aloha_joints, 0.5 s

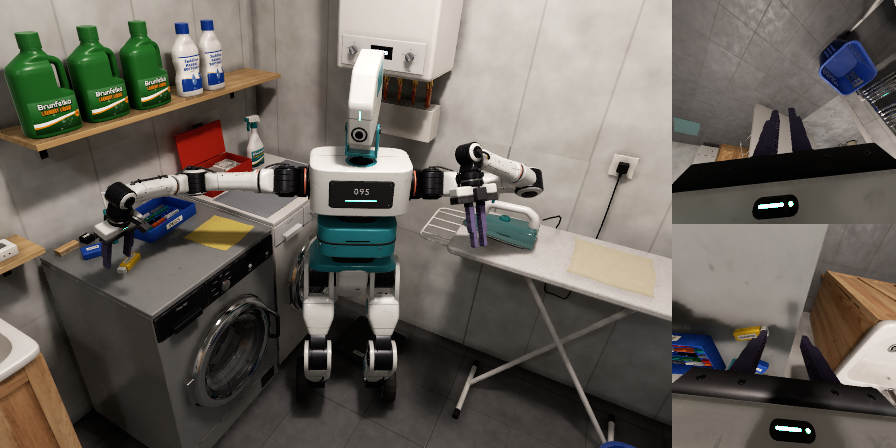R joints 120 98 -103 77 60 -108 92, 246 -755 122, -18 -31 -93, 87 -50 -1, 62. L joints 120 83 -70 143 102 -108 74, 324 332 245, 49 13 -86, -26 97 0, 18. Torso joints 327. Base. Camera 1406 -130 939, -86 4 -51, 2 100 3
[2.089, 1.450, -1.230, 2.499, 1.783, -1.892, 1.287, 0.14, 2.092, 1.710, -1.792, 1.344, 1.053, -1.882, 1.605, 0.49, 0.327, 0.000, 0.000, 0.000]

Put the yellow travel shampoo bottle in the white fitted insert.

[2.089, 1.449, -1.230, 2.499, 1.783, -1.893, 1.287, 0.14, 2.076, 1.705, -1.782, 1.243, 1.067, -1.925, 1.812, 0.49, 0.327, 0.000, 0.000, 0.000]
